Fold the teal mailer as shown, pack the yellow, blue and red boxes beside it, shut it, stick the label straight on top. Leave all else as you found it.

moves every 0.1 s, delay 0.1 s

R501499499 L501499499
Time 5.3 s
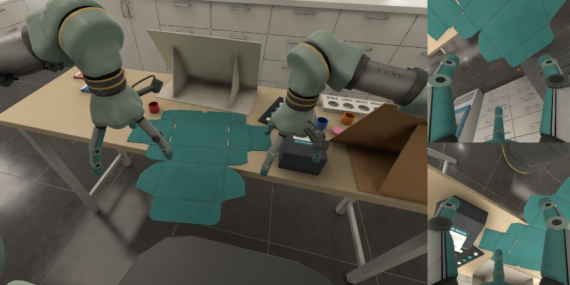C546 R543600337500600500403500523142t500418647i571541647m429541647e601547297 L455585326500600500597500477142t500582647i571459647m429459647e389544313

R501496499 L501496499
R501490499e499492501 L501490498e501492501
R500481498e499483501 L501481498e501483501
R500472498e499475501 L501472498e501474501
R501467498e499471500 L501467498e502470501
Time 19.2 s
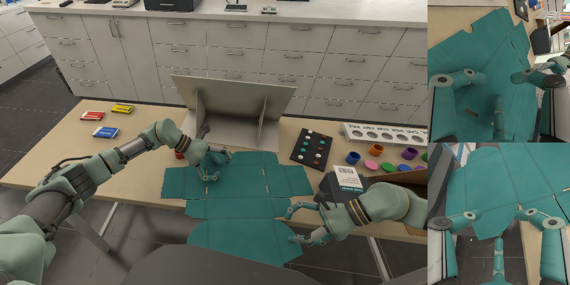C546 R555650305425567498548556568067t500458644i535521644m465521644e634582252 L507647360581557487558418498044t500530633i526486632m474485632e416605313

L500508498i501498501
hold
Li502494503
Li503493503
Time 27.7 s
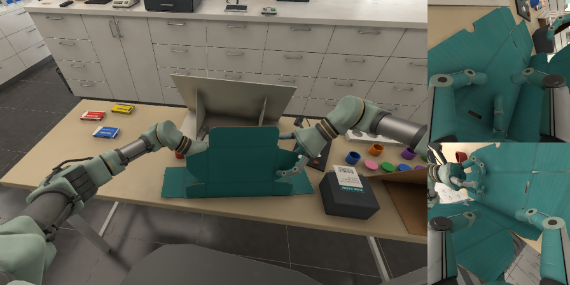C546 R546624348429570491566562457066t500458644i535521644m464520644e612565289 L507648361581558489558419496044t500530633i526485633m474485633e416605314

R496492476513486510500
R497494471512486510500m500500499
R497496468513486510500
R498499467513486510500 Li507484503
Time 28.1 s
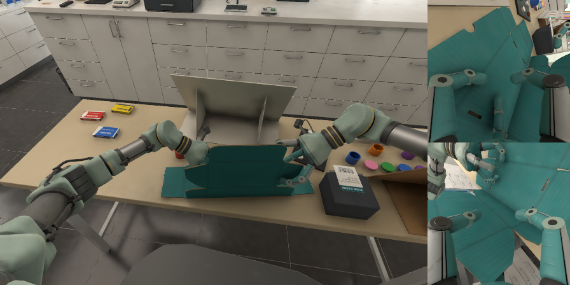C546 R545622339423563489563575480067t500458644i535521644m464520643e618568283 L507648361581558489558419496044t500530633i526485633m474485633e416605314

R498501467514487510500m500501500
R498505467514488508500e516511477
R499509466516488506500e515509478
R499512468517489504500
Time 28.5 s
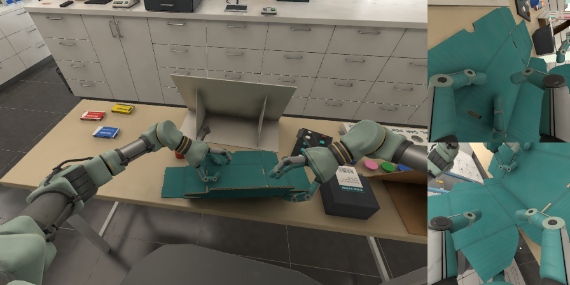C546 R544624327419557487557582504067t500458644i535521644m464521643e624573274 L507648361581558489558419496044t500530633i526485633m474485633e416605314

R499514470517490503500
R499510480512494502500
hold
R499500498502499500500
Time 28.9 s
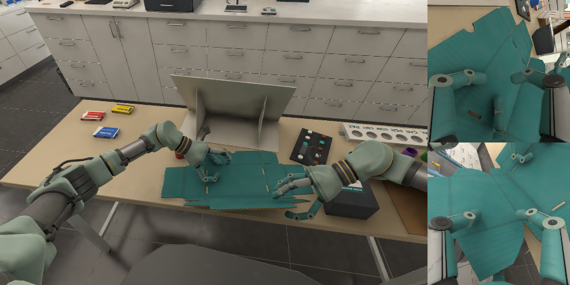C546 R544628319418556489553582523067t500458644i535521644m464521643e628576268 L507648361581558489558419496044t500530633i526485633m474485633e416605314

hold
Li506485503
hold
hold
L499498498
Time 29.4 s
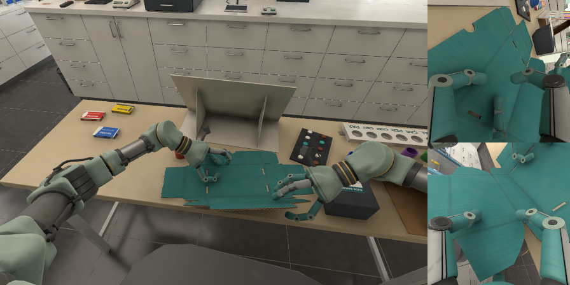C546 R544628319418556489553581523067t500458644i535521644m464521643e628575268 L507648361581558489558419496044t500530633i526485633m474485633e416605314

L499488499497501501500
L498484502498504506500i505486502
L496485506500507512500i503491500
L496487508502509517500i498506498
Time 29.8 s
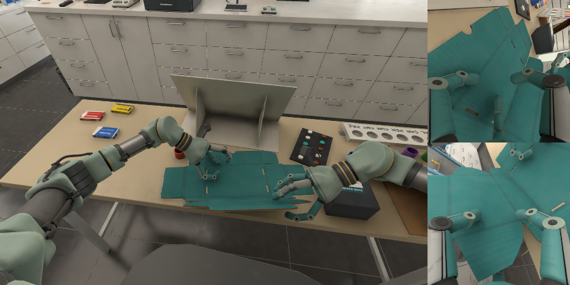C546 R544628318418556489553582523067t500458644i535521644m464521643e628575266 L507644361576563485563423495053t500530633i531471636m474485633e416600316

L496488508503510519500i495511498
R500499498 L497489508503511519500i496512498
R500500498501500500500 L497489509503511519500i497508498
R500504492507500500500 L497490509504511519500i499504499
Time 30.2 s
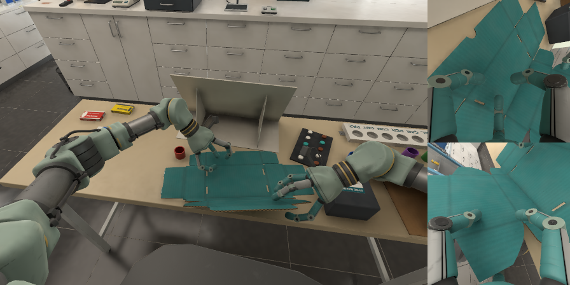C546 R544628318418556489553581523067t500458644i535521644m464521643e628575266 L505641365557579479578439483045t500530633i527483633m474485633e423589325

R500509486514500500500 L497490509504510520500
R500512481519500500500 L497490509504510520500
R500513480521500501500 L497489508504510520500
R500514482521500501500 L497490508504511519500
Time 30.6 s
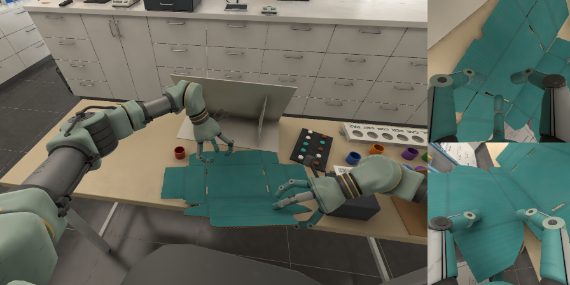C546 R544632313418557500553575539067t500458644i535521644m464521643e632578257 L503639368533591477587461470045t500530633i526485633m474485633e434577331

R500516483521500501500 L497491508504511519500
R500517484521500501500 L497491509504511519500
R500516486520500501500 L497491509504510518500
R500511490514500500500 L498493505503507513500
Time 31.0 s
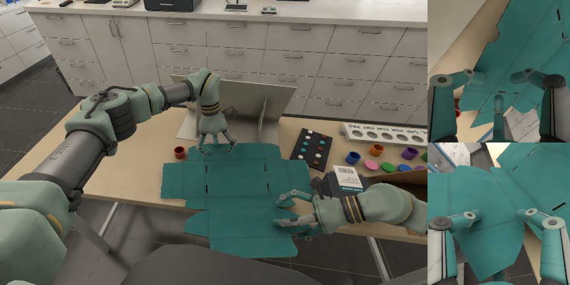C546 R545638308417554515552564557067t500458644i535521644m464521643e635583247 L502636372508597479589483457045t500530633i526485633m474485633e447568334

R499505495 L498496501
hold
hold
L498499499
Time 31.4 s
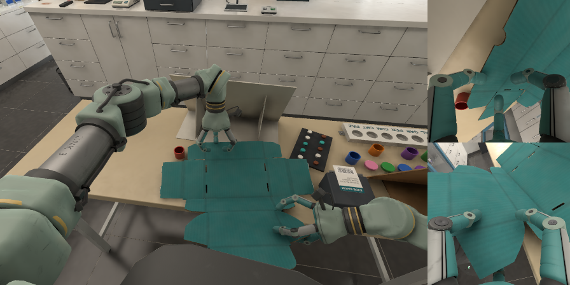C546 R545639307417553518552560561067t500458644i535521644m464521643e635584245 L501635373502598480588489454045t500530633i526485633m474485633e451566335

hold
hold
R499499498 L499498497
R498499498 L498497497
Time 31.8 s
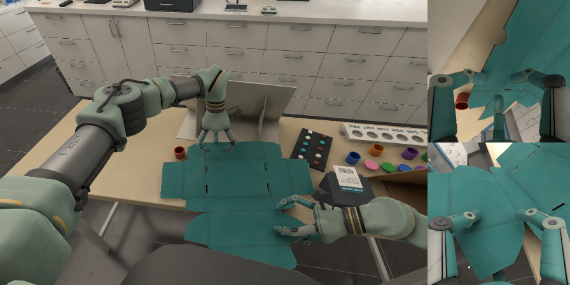C546 R545639307417553518552560561067t500458644i535521644m464521643e635584245 L501635372502598480588489454045t500530633i526485633m474485633e451566335

hold
hold
L499499498
hold
hold
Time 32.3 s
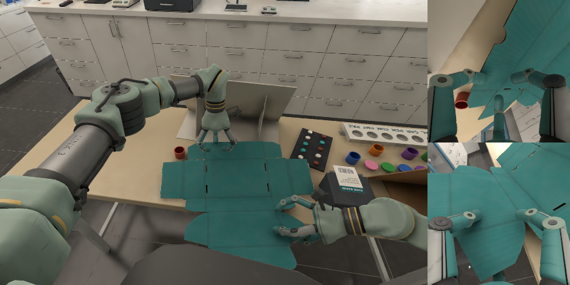C546 R544639307417553518552560561067t500458644i535521644m464521643e635584245 L501635372502598480588489454045t500530633i526485633m474485633e450566335

R499494502495500500500 L500497499
R498489505490500500500 L500495500
R498489505491500500500
hold
hold
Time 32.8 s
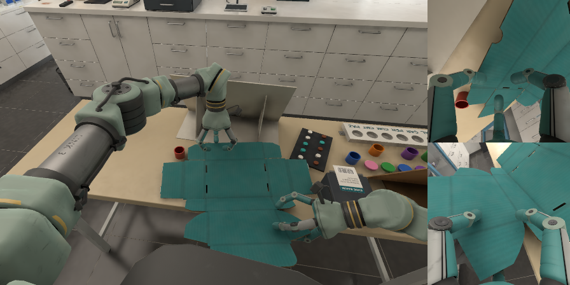C546 R544637308417555513552565555067t500458644i535521644m464521643e635582248 L502634372502598480588488454045t500530633i526485633m474485633e451565335

hold
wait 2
L498499499
hold
hold
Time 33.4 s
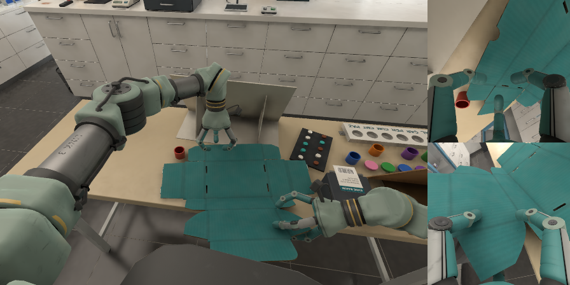C546 R544637308417555513552566555067t500458644i535521644m464521643e635582248 L502634373502598480588489454045t500530633i526485633m474485633e451565335

L498499498
hold
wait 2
L498506503
L497513507
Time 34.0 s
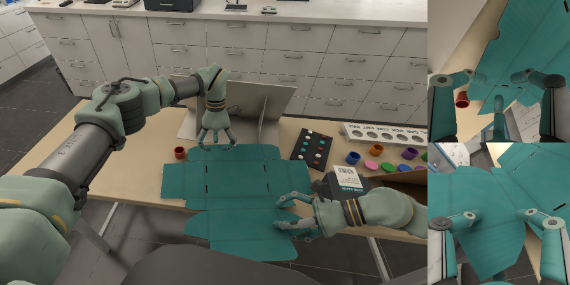C546 R544637308417555513552566555067t500458644i535521644m464521643e635582248 L501634373502598480588489454045t500530633i526485633m474485633e451565335

L498518507
L498517505
L499517503
L498516503
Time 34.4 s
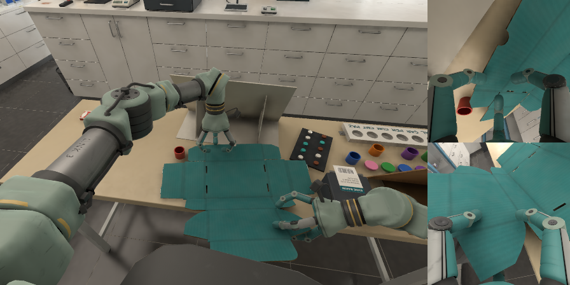C546 R544637308417555513552566555067t500458644i535521644m464521643e635582248 L501641375502598479588488454045t500530633i526485633m474485633e455569334

L499510501
L499504499
L499501492
L499501485
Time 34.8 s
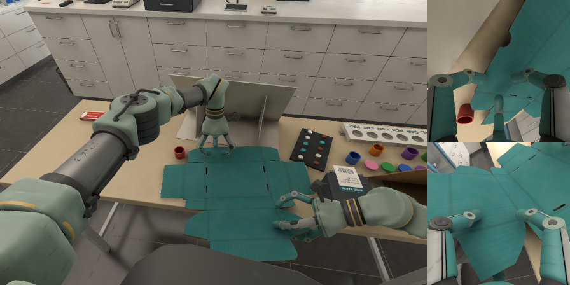C546 R544637308417555513552566555067t500458644i535521644m464521643e635582248 L501645376502598479588488454045t500530633i526485633m474485633e457571333

L498502480
R499498500499500499500 L498502480e484509499
R499493504493500499500 L499501485e492509499
R498488509487500499500 Le499505499
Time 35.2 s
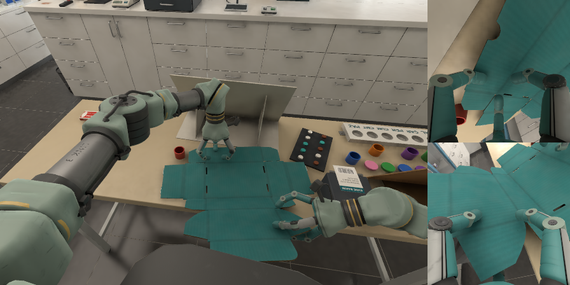C546 R544637308417555513552566554067t500458644i535521644m464521643e635582249 L501646370502598480588489454045t500530633i526485633m474485633e450573333

R498484513483500500500
R500483513482500500500
R511479509487500500500
R523476504
